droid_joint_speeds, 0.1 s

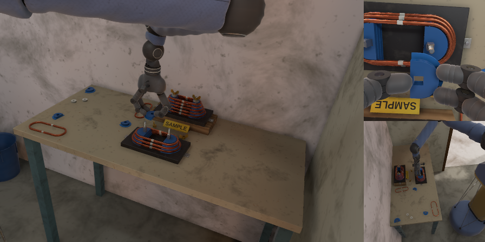R joints 76 77 -95 111 -73 -10 52, 576 -561 120, 1 0 -100, 32 95 0, 26, tips 0 -26 158, 15 23 160, -15 22 160. Torso joints 842. Base. Camera -435 -689 702, 86 0 -51, 5 -99 9

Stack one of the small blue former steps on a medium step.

[-0.03, 0.01, 0.00, 0.09, 0.01, -0.04, 0.07, 0.93, 0.000, 0.000, 0.000, 0.000, 0.000, 0.000, 0.000, 0.000, 0.000, 0.000, 0.000, 0.000, 0.00]
